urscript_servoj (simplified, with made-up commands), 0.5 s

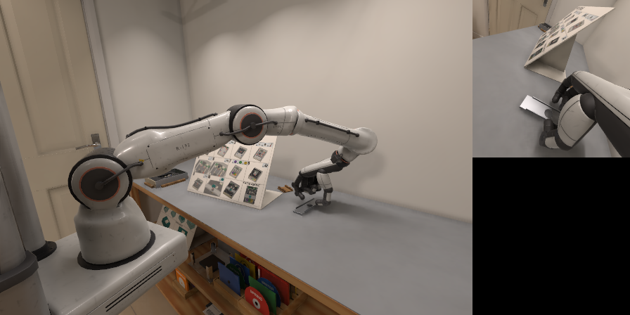R joints 37 70 39 -3 115 -150, 649 -291 18, -12 9 -99, 29 95 6, 28, tips 23 32 155, 24 101 156, 9 62 105, -14 57 94, -31 55 84. Torso joints 485. Base. Camera -203 -539 419, 81 54 -23, 54 -84 -7
servoj([0.6421, 1.2180, 0.6769, -0.0536, 2.0020, -2.6186])
rq_move(203)
set_thumb([0.023, 0.032, 0.155])
set_index([0.024, 0.101, 0.156])
set_middle([0.009, 0.062, 0.105])
set_ring([-0.014, 0.057, 0.094])
set_little([-0.031, 0.055, 0.084])
set_torso([0.485])
set_base([0.000, 0.000, 0.0000])

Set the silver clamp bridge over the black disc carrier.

servoj([0.6415, 1.2091, 0.7173, -0.0259, 1.9514, -2.6073])
rq_move(202)
set_index([0.023, 0.100, 0.156])
set_little([-0.030, 0.055, 0.084])
